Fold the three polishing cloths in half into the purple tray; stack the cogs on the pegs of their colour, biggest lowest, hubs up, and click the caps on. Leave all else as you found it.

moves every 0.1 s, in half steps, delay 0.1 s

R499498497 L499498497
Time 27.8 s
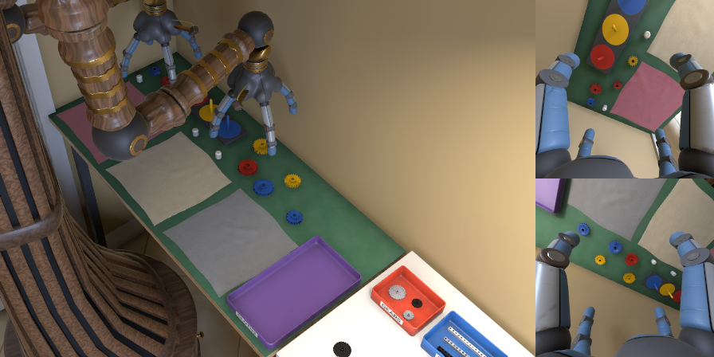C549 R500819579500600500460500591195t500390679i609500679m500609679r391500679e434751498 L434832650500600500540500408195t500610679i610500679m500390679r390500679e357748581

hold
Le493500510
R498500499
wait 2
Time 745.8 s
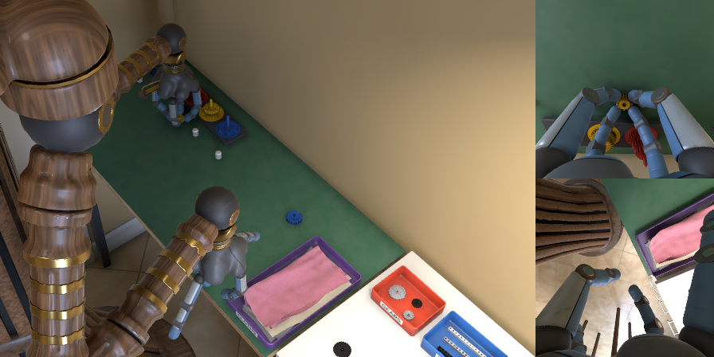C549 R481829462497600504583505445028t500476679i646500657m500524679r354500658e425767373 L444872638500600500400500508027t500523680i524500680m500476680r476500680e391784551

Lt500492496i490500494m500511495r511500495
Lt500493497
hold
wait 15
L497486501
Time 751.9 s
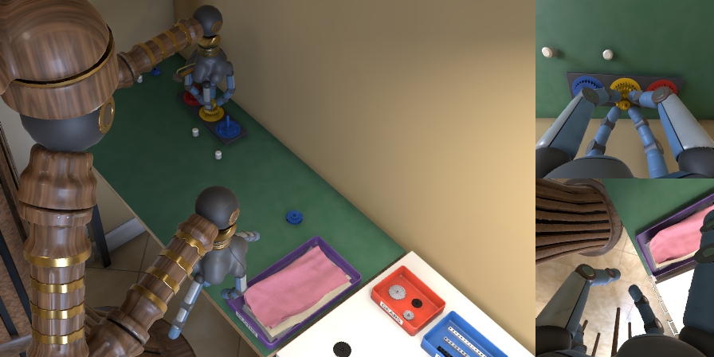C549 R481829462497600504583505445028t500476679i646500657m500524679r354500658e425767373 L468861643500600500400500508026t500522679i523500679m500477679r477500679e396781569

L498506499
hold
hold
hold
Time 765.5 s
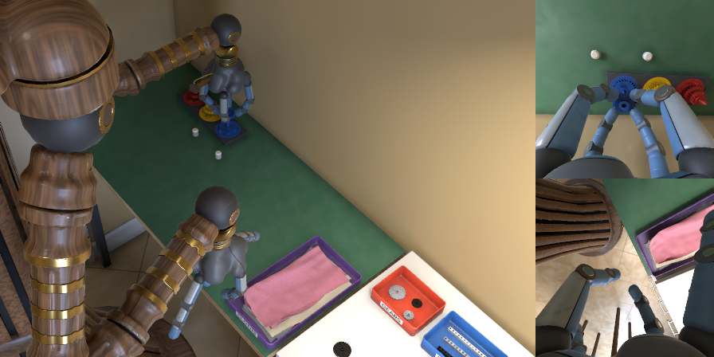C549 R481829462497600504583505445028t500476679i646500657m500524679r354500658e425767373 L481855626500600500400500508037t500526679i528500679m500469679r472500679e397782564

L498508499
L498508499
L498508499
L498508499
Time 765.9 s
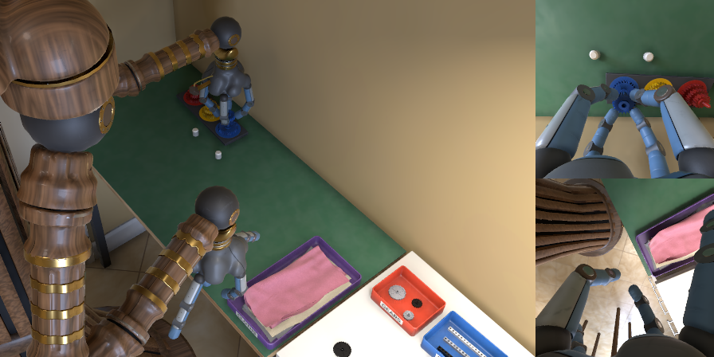C549 R481829462497600504583505445028t500476679i646500657m500524679r354500658e425767373 L481857626500600500400500508037t500526679i528500679m500469679r472500679e397782564

L498510499
L498510499
L499508502
L499508502
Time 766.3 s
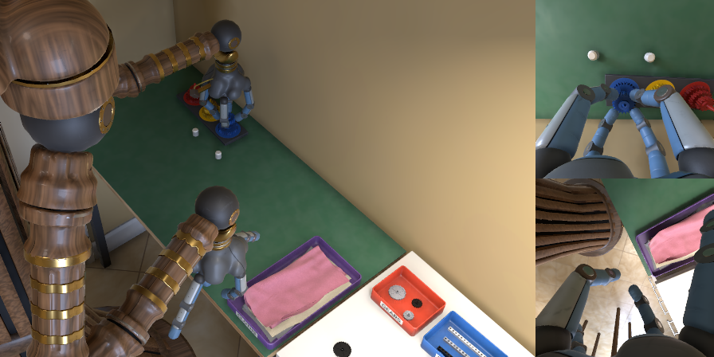C549 R481829462497600504583505445028t500476679i646500657m500524679r354500658e425767373 L481860626500600500400500508037t500526679i528500679m500469679r472500679e398782564

L498508499
L498508499
L498510499
L498510499
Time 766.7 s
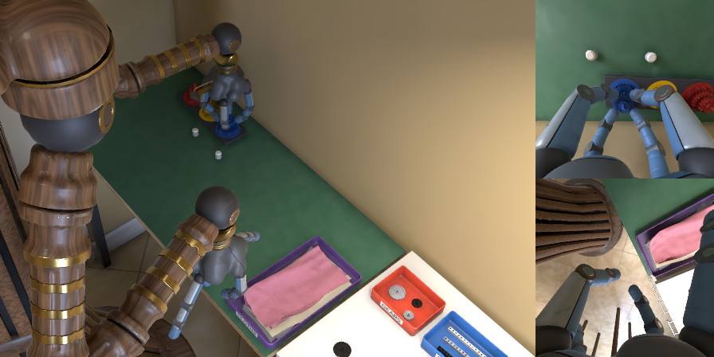C549 R481829462497600504583505445028t500476679i646500657m500524679r354500658e425767373 L481862626500600500400500508037t500526679i528500679m500469679r472500679e398782565

L498508499
L498508499
L498508499
L498508499
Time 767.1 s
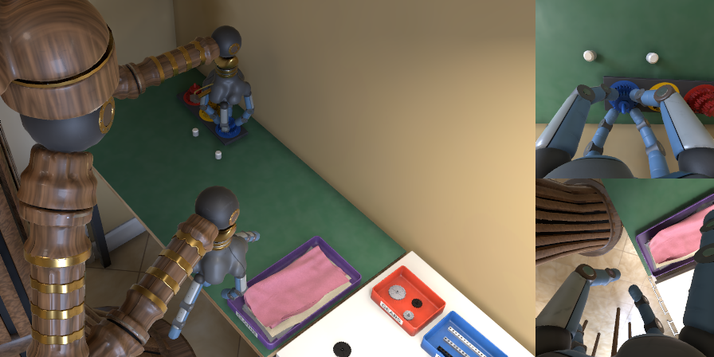C549 R481829462497600504583505445028t500476679i646500657m500524679r354500658e425767373 L481865626500600500400500508037t500526679i528500679m500469679r472500679e398782565

L498506499
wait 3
Lt500495498i494500497m500507497r507500497
Lt500501500i499500500m500501500r501500500
Li501500500m500499500r499500500
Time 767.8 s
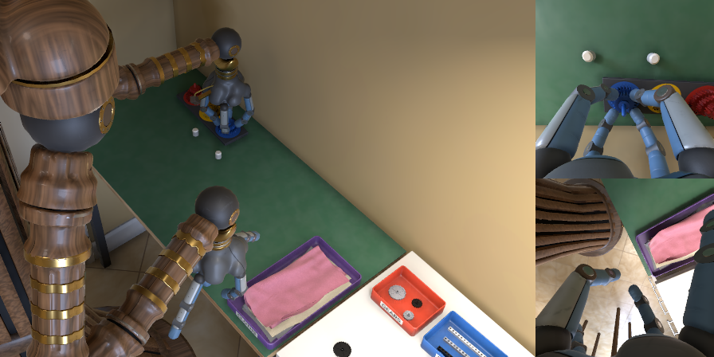C549 R481829462497600504583505445028t500476679i646500657m500524679r354500658e425767373 L481866626500600500400500508037t500526679i528500679m500469679r471500679e398782565

Lt500501500i501500500m500498500r498500500
Lt500502499i502500499m500498499r498500499
Lt500503500i503500500m500497500r498500500
Lt500509500i508500500m500493500r492500500
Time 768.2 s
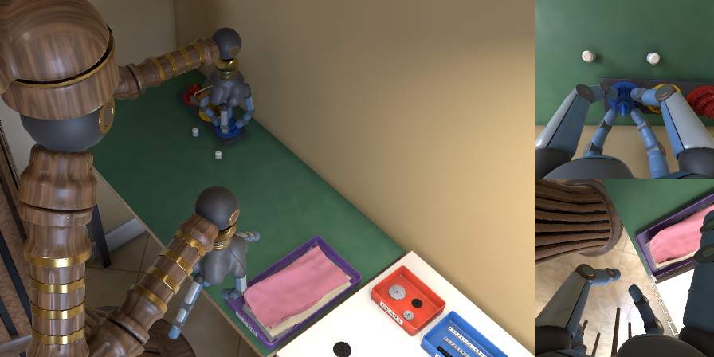C549 R481829462497600504583505445028t500476679i646500657m500524679r354500658e425767373 L481866626500600500400500508042t500529679i530500679m500467679r469500679e398782565

Lt500513500i513500500m500488500r487500500
Lt500517500i517500500m500485500r484500500
Lt500517500i518500500m500483500r482500500
Lt500517500i519500500m500482500r482500500
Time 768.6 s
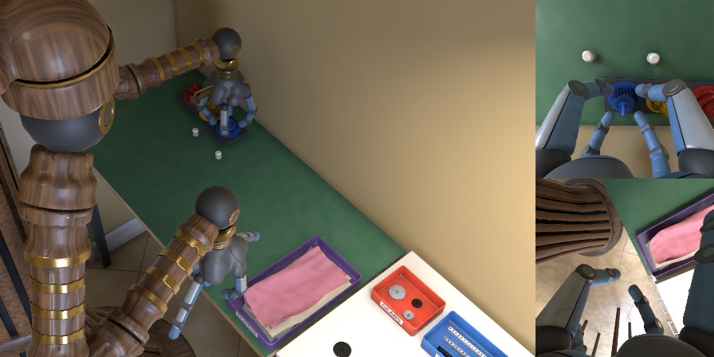C549 R481829462497600504583505445028t500476679i646500657m500524679r354500658e425767373 L481866626500600500400500508061t500540679i540500679m500459679r460500679e398782565

Lt500517500i518500500m500481500r481500500
Lt500517500i518500500m500481500r482500500
Lt500517500i518500500m500481500r482500500
Lt500518500i519500500m500482500r482500500
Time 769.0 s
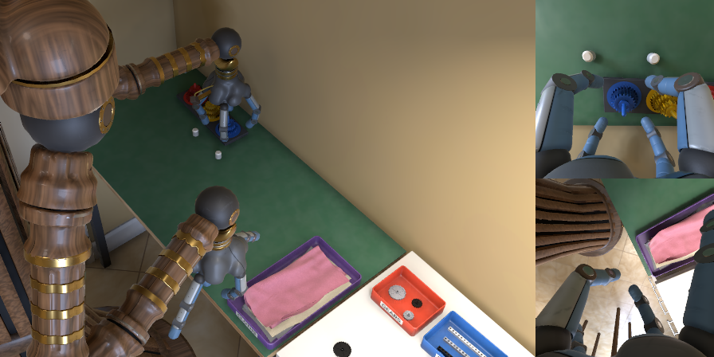C549 R481829462497600504583505445028t500476679i646500657m500524679r354500658e425767373 L481866626500600500400500508111t500565679i565500679m500434680r435500679e398782565

Lt500518499i519500499m500482499r481500499
Lt500518499i519500499m500482499r481500499
Lt500516500i518500500m500482500r482500500
Lt500512500m500488500r488500500
